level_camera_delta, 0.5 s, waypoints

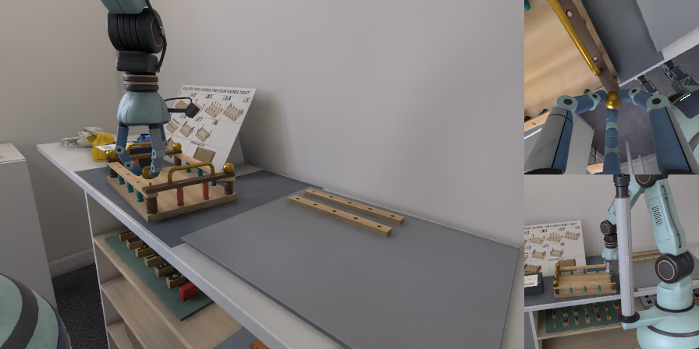R -222 172 576, 0 100 0, -30 0 -96, 21, tips 0 -17 146, 17 10 146, -17 10 146. Base. Camera 284, 1 30 96, 100 -3 0

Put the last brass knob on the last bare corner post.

R500506500500500500485t500510496i487495494m513492494 B500500500
